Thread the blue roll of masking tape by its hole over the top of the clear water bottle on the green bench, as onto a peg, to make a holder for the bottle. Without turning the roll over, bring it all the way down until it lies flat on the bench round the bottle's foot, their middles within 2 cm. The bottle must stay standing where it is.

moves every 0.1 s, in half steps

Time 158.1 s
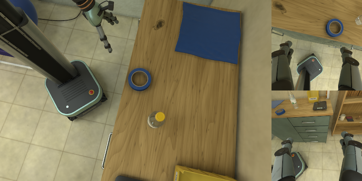C575 R355640205585552494490506401126t500425646i512574647m488574647e270586276 L475642347541590485493487401126t500575645i512426647m488426647e449564431

R499498501 L499498501
R499500501 L499502501
R499506501e500508500 L499506501e500506500
R500508503e500510500 L499508501e503508500
hold
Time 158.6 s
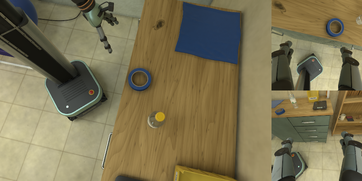C575 R355642205585552494490506401126t500425646i512574647m488574647e271587276 L475644347541590485493487401126t500575645i512426647m488426647e449565431

hold
hold
L503502497496494502500
L505506491492484503500
L511512485482470508500
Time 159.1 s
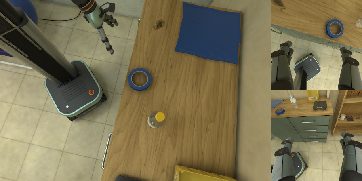C575 R355642205585552494490506401126t500425646i512574647m488574647e270588276 L475645346541590485501483401126t500575645i512426647m488426647e448567431

L516516480474458511500
R500498500 L522520474468448514500
L521522471464440516500
L523524469461436519500
L524524471463438520500
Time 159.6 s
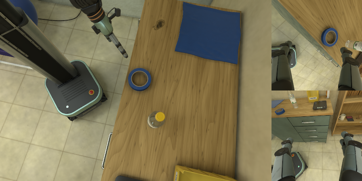C575 R355642205585552494490506401126t500425646i512574647m488574647e271588276 L481651338538590477552459425126t500575645i512426647m488426647e445574427

L524524471463438520500
L524524471463438520500
L521524471463438523500
L523522472464438524500
L523522472464438524500
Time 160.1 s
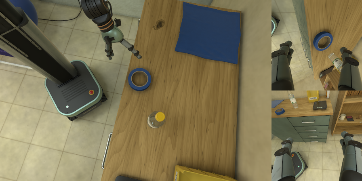C575 R355642205585552494490506401126t500425646i512574647m488574647e271588276 L488657330535588468589458482126t500575645i512426647m488426647e442582421

L524524471463438526500
L523524472464440527500
L524528474464438527500
L526530472466440525500
L527532473467442524500
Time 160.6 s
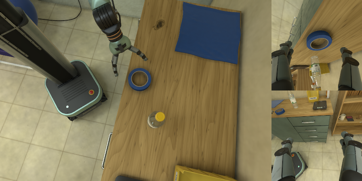C575 R355642205585552494490506401126t500425646i512574647m488574647e270588276 L495665322535584459589484544126t500575645i512426647m488426647e440590413

L524532476472450518500
L522530479478458512500
L515520487485474508500
L508512494492486503500
L503504500497494500500
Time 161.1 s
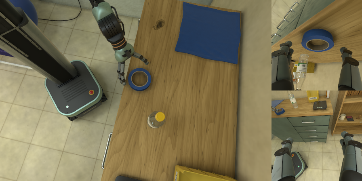C575 R355642205585552494490506401126t500425646i512574647m488574647e270588276 L499671317539581457574500567126t500575645i512426647m488426647e436596406

hold
hold
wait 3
L499496504
hold
hold
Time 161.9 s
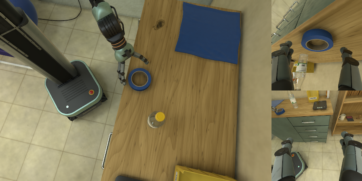C575 R355642205585552494490506401126t500425646i512574647m488574647e271588276 L499671318539581457574500568126t500575645i512426647m488426647e436595406

hold
L503504500
L507512495
L511522488
L515528484
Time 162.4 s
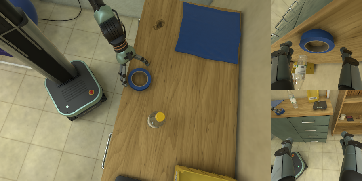C575 R355642205585552494490506401126t500425646i512574647m488574647e271588276 L501674316539581457574500568126t500575645i512426647m488426647e436597403

L515530484
L514526488
L507516493
L503506497
L501502501
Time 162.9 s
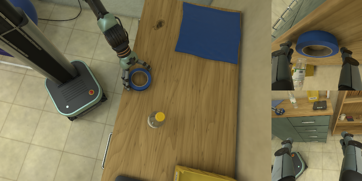C575 R355642205585552494490506401126t500425646i512574647m488574647e270588276 L503679313539581457574500568126t500575645i512426647m488426647e436600396

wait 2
L499498501
Lt500496500i500504500m500504500
Lt500488500i500512500m500512500
L500496500t500488500i500512500m500512500
Lt500490500i500511500m500511500
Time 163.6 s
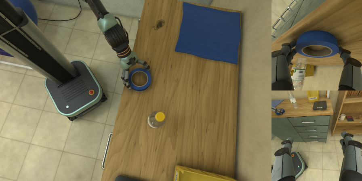C575 R355642205585552494490506401126t500425646i512574647m488574647e270588276 L504679313539581457574500568109t500564646i512438647m488437647e436600396

Li500504500m500504500
Lt500506500i500504500m500499500
L499498501t500503500i500501500m500502500
Lt500497502i500504501m500505501
Lt500489502i500508501m500510501
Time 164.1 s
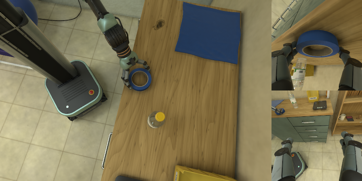C575 R355642205585552494490506401126t500425646i512574647m488574647e270588276 L504679313540581457574500568107t500565646i512442647m488440647e436600396

Lt500488502i500509501m500510501
Lt500489501m500510501
Lt500489501
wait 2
L500490503
L500476503
L500452500
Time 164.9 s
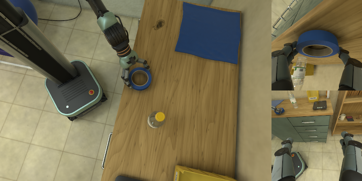C575 R356642205585552494490506401126t500425646i512574647m488574647e270588276 L503676313539581457574500568105t500564646i512443647m488441647e437600397

L501432499
L504414493
L504402487
L506394479500502500500
L507396474
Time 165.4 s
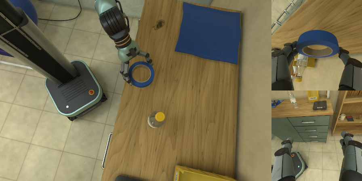C575 R355642205585552494490506401126t500425646i512574647m488574647e270588276 L505652309539581457574500567105t500564646i512443647m488441647e445593404

L511398467
L513404463
L515406454500502500500
L516410444
L520418434500504500500
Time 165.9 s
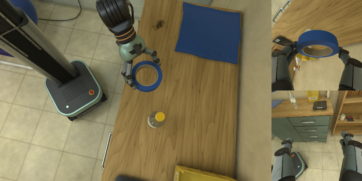C575 R356642205585552494490506401126t500425646i512574647m488574647e270588276 L509628297539582457575500566105t500564646i512443647m488441647e456591397

L522434428
L528448417499502499500
L529466410499502499500
L527484408500504500500
L526496410500504500500
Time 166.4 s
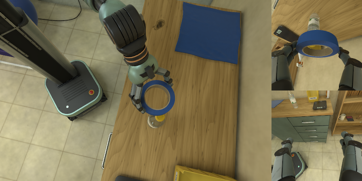C575 R356642205585552494490506401126t500425646i512574647m488574647e270587276 L516619274537582456577500564105t500564646i512443647m488441647e456597367

L522504425
L517506443
L511504467499500499500
L505502483
hold
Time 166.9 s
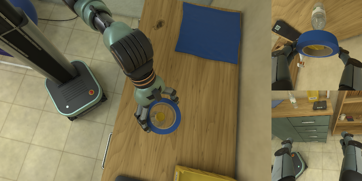C575 R355642205585552494490506401126t500425646i512574647m488574647e270587276 L520621262537582455577500564105t500564646i512443647m488441647e455596351

hold
hold
hold
L499506504
L499516507
L499534507
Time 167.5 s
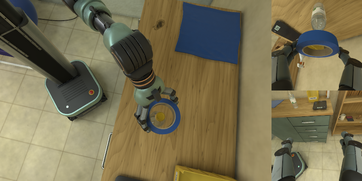C575 R355642205585552494490506401126t500425646i512574647m488574647e270587276 L520622262537581455577500564105t500564646i512443647m488441647e454596351

L500550506
L499566504
L500572503
L499578501
L499574501
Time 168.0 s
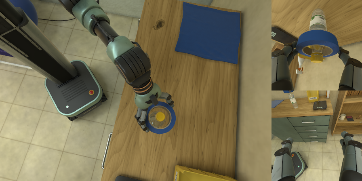C575 R355642205585552494490506401126t500425646i512574647m488574647e270587276 L520640262537581455577500564105t500564646i512443647m488441647e451598352

L497578503
L499576504
L499574504
L500576503
L499578501
